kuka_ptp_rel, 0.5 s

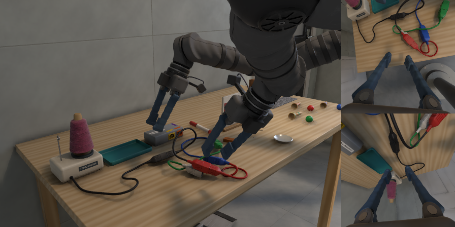R joints 61 5 -51 66 77 -93 23, 695 50 901, 30 35 -88, -76 65 0, 43. L joints 101 42 -125 135 60 -76 -97, 473 140 892, 54 -11 -84, -66 -68 -33, 42. Camera 291 784 1218, 41 -85 -32, -90 -43 -2

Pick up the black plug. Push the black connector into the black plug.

END
